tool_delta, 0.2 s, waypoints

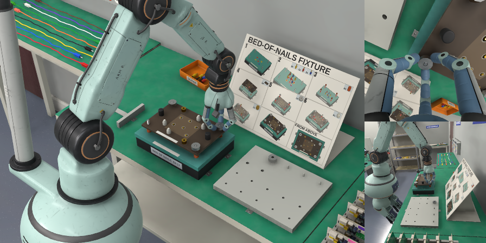R 58 1173 1385, 0 100 0, -77 0 64, 24, tips 0 -20 147, 18 9 147, -18 10 147. Base. Camera 2081, -3 64 77, 100 5 0

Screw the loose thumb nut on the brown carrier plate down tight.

R500500500500500539484t500503499i495498498m503498500 B500500500
